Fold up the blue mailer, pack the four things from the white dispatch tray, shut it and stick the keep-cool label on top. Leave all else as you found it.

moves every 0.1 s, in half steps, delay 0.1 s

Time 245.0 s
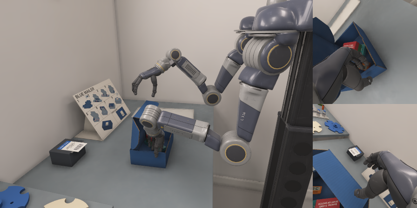C520 R487575490480597485407476473073t515503624i521591625m504591625r487591622l472593608e576587510 L503626441491599495480493402031t515476624i523430625m504431625r487430621l472429609e567594393

R512498553492468507500 L509430451512466481500t500520500i499480500m500480500r501485501l500482499
R510498552493470505500 L502432438514454476500m500485500r500485500
R512500553495470506500 L497432438516450472500t500507500l501496499
R512502553495474506500 L491430446516452477500
R513506554496484503500 L480426468519460489500
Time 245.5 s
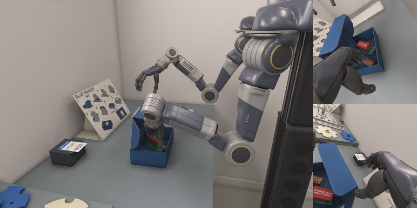C520 R490575504480594473420468449073t515503624i521591625m504591625r487591622l472593608e576585518 L504606427510599508519506402072t515497624i521409625m504409625r487409622l473409608e566594392

R514510552 L467420490522466504500l500499500
R511508532500500500500 L456418507524470514500l500498499
R504502511 L450420520523472516500
L443434534518478513500l500499500
L436448546511486510500
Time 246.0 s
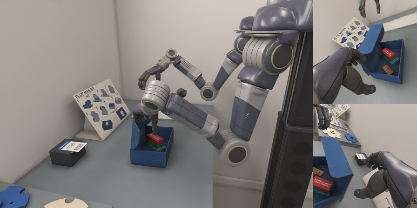C520 R492577513480594471423467446073t515503624i521591625m504591625r487591622l472593608e576584520 L492584428498595531546528416073t515497624i521409625m504409625r487409622l473410609e559592391

L430464559506494505500
L433476563
L460488540
L488496514
R505498498
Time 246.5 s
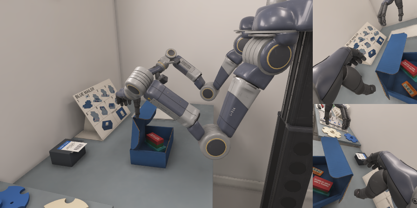C520 R492577513481594471423467446073t515503624i521591625m504591625r487591622l472593608e576584520 L477577442495594535548533419073t515497624i521409625m504409625r487408622l473407608e548587393

hold
hold
hold
R500500500 L501502498
hold
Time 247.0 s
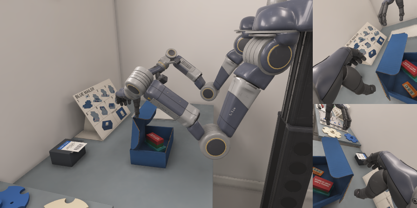C520 R492577513480594471423467446073t515503624i521591625m504591625r487591622l472593608e576584520 L477577441494594535548533419073t515497624i521409625m504409625r487408622l473407608e548587393

hold
hold
R479524496501496503500 L485524508499502502500
R459550493501492503500 L466550519499506502500
R463560493502492501500 L470560519499506502500
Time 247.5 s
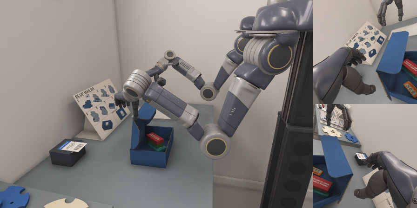C520 R488583512481594470425466443073t515503624i521591625m504591625r487591622l472593608e575584519 L473583443494594534546533418073t515497624i521409625m504409625r487408622l473407608e548587393

R479558492 L486558515501504503500
R499556488501498503500 L504556511
R512550486499502502500 L519552507502498501500
R521538479494516504500 L530538513506484501500
R524524470487528504500 L533524519513472500500
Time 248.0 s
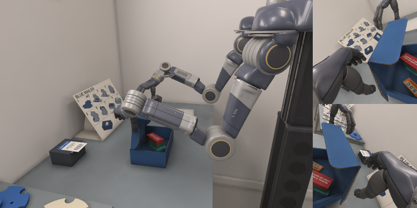C520 R486597508479593470424465446073t515503624i521591625m504591625r487591622l472593608e581588515 L474597447492593536548535420073t515497624i521409625m504409625r487408622l473407608e557591395

R521508462482520500500 L533508528514480494500
R516500459484504496500 L531500531514496489500
R518504469492494503500t502501501 L530504521510506498500
R527510482498492513500t503502501 L531510504506508510500
R534512490501492516500t503503501 L536512496504508518500t503498501
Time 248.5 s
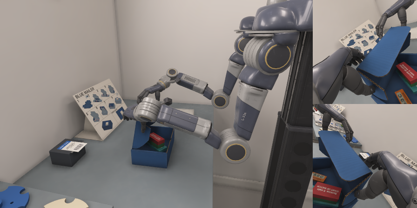C520 R492599500473589462423457454075t513501624i521591625m504591625r487591622l472593608e591593508 L482600452491589546553543427074t513498624i521409625m504409625r487408622l473407608e568594396

R536512491503492517500 L536512496503508517500
R522508496t503503500 L523506498502506510500t503498501
Rt504503500 L507502499
Lt504498500
R501500498
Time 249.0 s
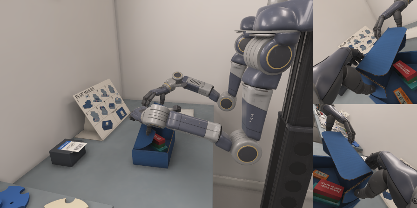C520 R496601499468587462428452450073t515503624i521591625m504591625r487591622l472593608e596594506 L486601452486587547546548425073t515498625i521409625m504409625r487408622l473407608e574595396

hold
Lt502498500
R506502496501500503500 L506502501502500501500
R521514495502498510500 L521514497503502508500
R537526494504496518500 L539526493503502517500
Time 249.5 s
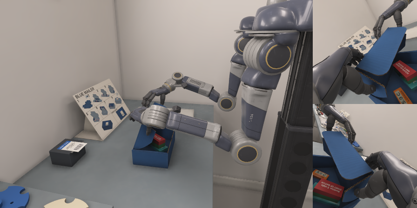C520 R498602498466586462430450449072t515504624i521591625m504591625r487591622l472593608e598595505 L488603452485586548544550425073t515497624i521409625m504409625r487408622l473407608e577596396

R542534492508496524500t502501500 L544534493501502525500
R540540491511496528500 L542540496500502531500
R534546490515498532500 L537546498499502538500i500502501
R527546491516498535500t501500500 L530546497499502538500
R516528495509500522500 L517530497497500523500
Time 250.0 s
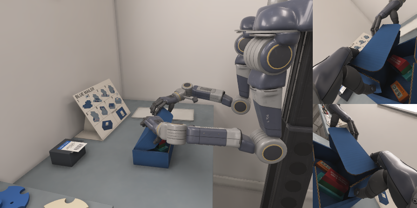C520 R507613496444578471447440440073t516503624i521591625m504591625r487591622l472593608e614596496 L498613450460578549526561425073t516497624i521408626m504409625r487408622l473407608e597594397

R505510498 L504512500498500508500t500499501
R500502500502500501500 Li500503500
hold
Rt500500501i499499501 Lt500498500i500500499r500504500l500503501
R502496501 Lt500490500i500503500m500503500l500504501
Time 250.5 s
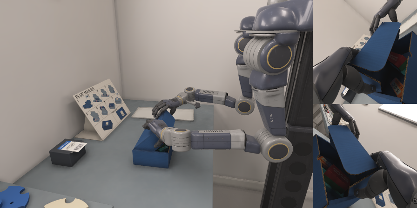C520 R507614496442576472449439440073t516503624i521591625m504591625r487591622l472593608e616596495 L498615450458577548524561424074t516498625i521409625m504409625r487409622l473408608e598594397

R500486518500498500500i500499500 Lt500482500i500507501m500505500
R498474535499500497500t499501500i500501500r500497500l500498501 Lt501480499i500510501m500505499
R496466531496514480500t499508500i500498500m500498500r501500500l500499500 Lt501491500i500507501m500502500
R495462520494526463500t500517499i500493500m500495499r500501500 Lt501496499i500509500m500504500r500506500l500505500
R495460511491532455500t500500499i501500500m500499500r500501500l500501500 Lt500500499m500505500r500508500l500507500
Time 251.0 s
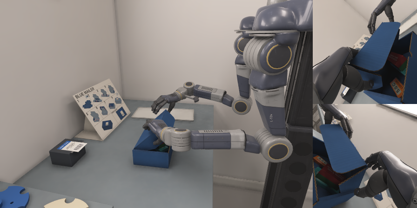C520 R506608503451584475435446447064t515510625i521588626m504589625r488591622l473590609e612596497 L498614450458576548524561424058t515485625i520410626m504414625r487413622l473412609e598594397

R492460507492534453500t500493499i500502499m500502500 Lt500501500i501507500m500504500
R491462504492534453500 Lt500501500i501505500m500501500
R493464501492534453500 Lt501501500
R499466484496536460500i500501500 Li500504500m500499500
R504468460502540470500 Lt501500500i500503500
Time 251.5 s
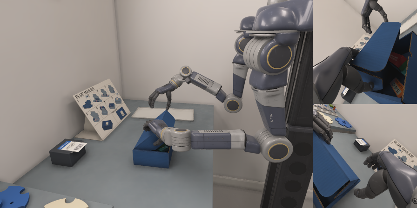C520 R505600504480596479407475473072t515503624i521590625m504591625r488591622l472593608e603595502 L498615450458577548524561424059t515489624i521412625m504418625r487420622l473418609e598594397

R513472426512544481500 Lt501500500
R518472402519546489500 Lt501500500
R521474392520546492500 Lt501500500
R517480399518542496500 L502498496m500499500
R509510437512528499500 L495488484t501500500
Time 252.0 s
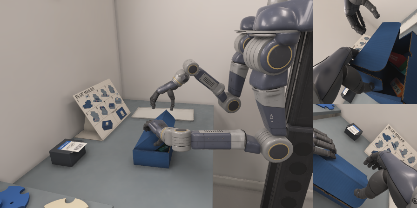C520 R509592478490599500402490515073t515503624i521591625m504591625r488591622l472593608e594594500 L498614450458577548524561424061t514491624i520411625m504417625r487420622l473418609e598594397

R501542476 L485472468498502499500i500502500
R499556493 L478458469485512495500i500501500m500501500
R500554496 L473452473469524487500t499501500i500498500m500499500r500499500l500499500
R499534497 L468450475461532480500t499502500i500496500m500498500r500497500l500497500
L465448476460532478500t499506500i500494500m500494500r500493500l500494500
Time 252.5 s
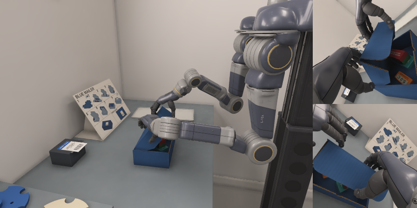C520 R509604475490599502402490519074t515503624i521591625m504591625r488591622l472593608e600595500 L491604442472588538515543411062t515491624i520411625m504416625r487419622l473417609e578596396

L466450479460532478500t500513500i500487500m500486500r500484500l500484496e349470476
Ri500499500m500499500 L469452482459534479500t501520499i500485499m500480500r500480500l499481493
L470460492459534479500m500483500
L470472505461530480500r500491500
L470490521475520487500i501499500r500494500
